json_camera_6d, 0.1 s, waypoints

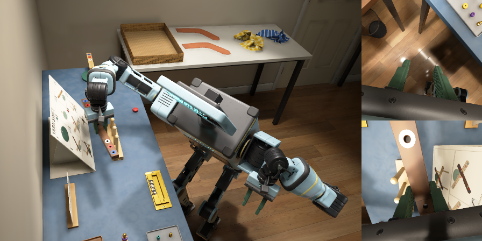R -347 39 1348, -11 74 66, -86 26 -44, 30. L 260 317 1145, -31 87 39, -79 -47 40, 44. Base. Camera 1147, 12 -75 -65
{"right": {"position": [-0.347, 0.039, 1.348], "rotation": [0.504, 0.614, -0.607, -0.857, 0.265, -0.443], "gripper": 0.030}, "left": {"position": [0.260, 0.317, 1.145], "rotation": [-0.527, 0.186, -0.829, -0.791, -0.466, 0.397], "gripper": 0.044}, "base": [0.000, 0.000, 0.000]}

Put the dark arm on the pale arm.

{"right": {"position": [-0.347, 0.038, 1.349], "rotation": [0.502, 0.616, -0.608, -0.858, 0.263, -0.441], "gripper": 0.000}, "left": {"position": [0.259, 0.315, 1.147], "rotation": [-0.514, 0.189, -0.837, -0.799, -0.460, 0.387], "gripper": 0.044}, "base": [-0.029, -0.029, 0.000]}
